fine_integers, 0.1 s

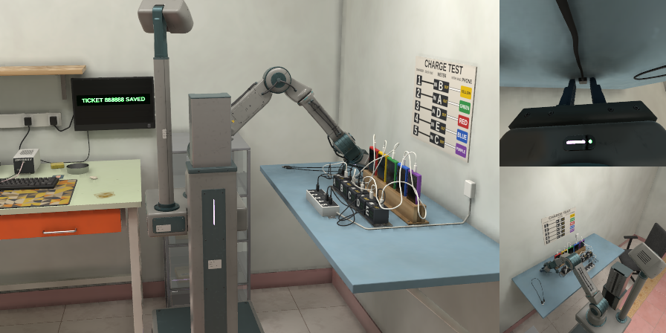R 102 -673 15, 39 -64 -66, 86 52 0, 27. Base. Camera -2159 248 670, 95 -18 -25, -19 -98 0
10193,-67303,1544,11589,20495,-5215,2682,0,0,0

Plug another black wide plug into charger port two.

10200,-67311,1329,11592,20499,-5212,0,4,0,2
